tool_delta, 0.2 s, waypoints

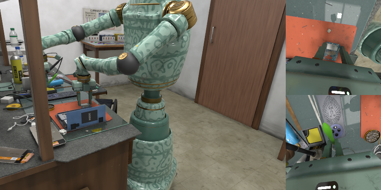R -500 364 1068, 9 99 8, 58 1 -81, 11. L -277 435 997, 0 100 -1, 87 0 50, 45. Base. Camera 450, 2 35 94, 100 -6 0

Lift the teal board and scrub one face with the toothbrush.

R500500504499501499489 L500500490500500498495 B500500500
